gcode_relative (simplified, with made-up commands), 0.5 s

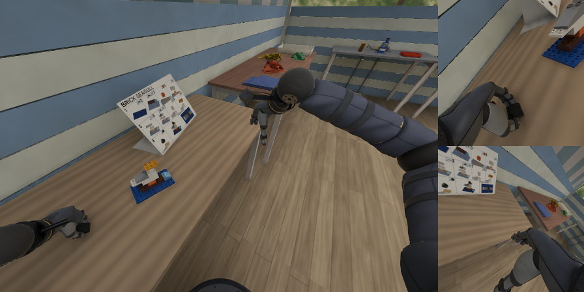R 548 -195 242, 0 0 -100, 100 0 0, 96, tips 15 -12 123, 21 106 124, 4 106 125, -13 107 122, -28 104 102. L 378 424 19, 0 0 -100, -93 -37 0, 27, tips 15 -26 124, 24 -68 125, 6 -68 125, -10 -40 63, -21 -39 56. Base. Camera 133 -9 562, 74 -8 -67, -11 -99 0

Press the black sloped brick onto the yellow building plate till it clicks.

T2 G91 G1 X18.6 Y-23.7 Z54.4 A0.0 B-0.1 C2.3 S12.1
T2 M100 (middle) 0.2 1.9 -0.7
T2 M100 (ring) 0.2 -0.9 -4.3
T2 M100 (little) -0.5 -0.8 -2.9
